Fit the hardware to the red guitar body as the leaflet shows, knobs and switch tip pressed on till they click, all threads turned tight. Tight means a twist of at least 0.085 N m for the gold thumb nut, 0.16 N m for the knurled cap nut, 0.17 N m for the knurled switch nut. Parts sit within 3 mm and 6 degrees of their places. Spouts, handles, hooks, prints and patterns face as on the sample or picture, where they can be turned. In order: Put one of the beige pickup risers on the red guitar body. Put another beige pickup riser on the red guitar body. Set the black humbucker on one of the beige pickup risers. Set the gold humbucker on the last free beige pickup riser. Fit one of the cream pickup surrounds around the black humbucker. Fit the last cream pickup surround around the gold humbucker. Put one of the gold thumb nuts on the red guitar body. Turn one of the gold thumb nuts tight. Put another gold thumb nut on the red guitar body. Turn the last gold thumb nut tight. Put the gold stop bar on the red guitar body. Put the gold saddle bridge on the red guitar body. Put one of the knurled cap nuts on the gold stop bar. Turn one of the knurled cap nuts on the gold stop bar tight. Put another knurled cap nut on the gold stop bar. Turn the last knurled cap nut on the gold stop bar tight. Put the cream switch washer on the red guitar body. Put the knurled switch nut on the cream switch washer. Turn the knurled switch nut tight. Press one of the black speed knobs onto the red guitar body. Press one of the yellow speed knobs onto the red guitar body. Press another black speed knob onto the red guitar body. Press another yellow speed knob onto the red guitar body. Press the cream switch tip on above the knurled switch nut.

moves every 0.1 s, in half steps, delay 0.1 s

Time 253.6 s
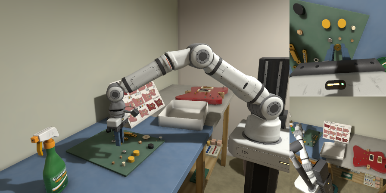C515 R467603452499600500471499404020e555512460

R560464616502456498500
R560466616502456500500
R561468618500456500500
R560470616500456500500
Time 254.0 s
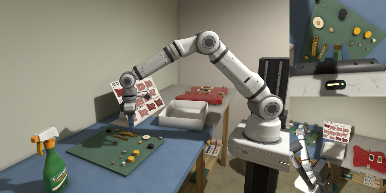C515 R480596475500600500502500400020e565500471

R560472616500456500500
R561474618502456500500
R561478620502456498500
R561482618502456498500
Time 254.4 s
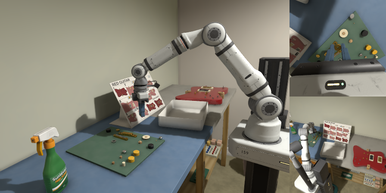C515 R492590499499600499532500405020e576492480

R561486618502456498500
R561488620502456500500
R563494620500456500500
R563498620500456500500
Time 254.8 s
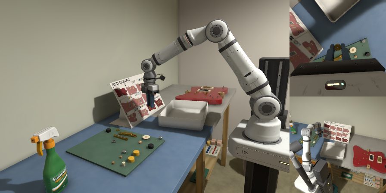C515 R505587523500600500560500420020e583489489

R561502618502456500500
R561506618502456500500
R561510620502456500500
R561512620500456500500
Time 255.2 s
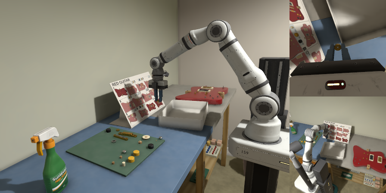C515 R518587547500600500581500442020e588490499

R561512620500456500500
R561514618502456500500
R563514618502456500500
R563514618502456500500
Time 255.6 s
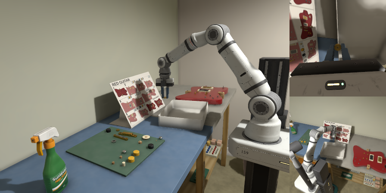C515 R531590572500600499595500470020e591494511

R561514620502456500500
R561516618502456498500
R556516610500458498500
R551514601500462500500
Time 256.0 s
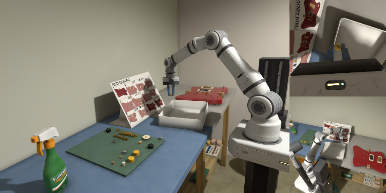C515 R544593596500600500600500500020e593501524

R542510581502468500500
R532506560502476500500
R516504533
R507502512500496500500
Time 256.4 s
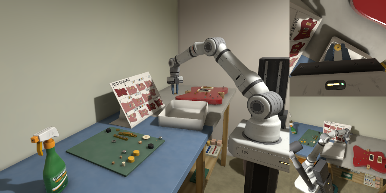C515 R553595613500600500597500523020e596509535

R500500500
hold
hold
hold
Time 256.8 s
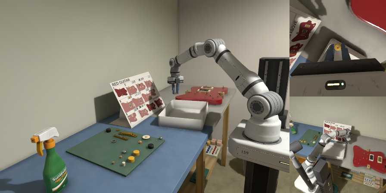C515 R554595615500600500597500525020e596510536

hold
R498500498
hold
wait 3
B496500499
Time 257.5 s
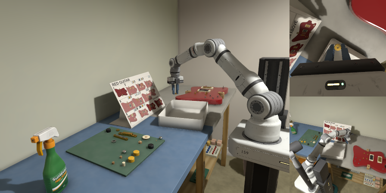C515 R553595614500600500597500525020e596510536

B490500498
B482500496
B474500493
B467500489
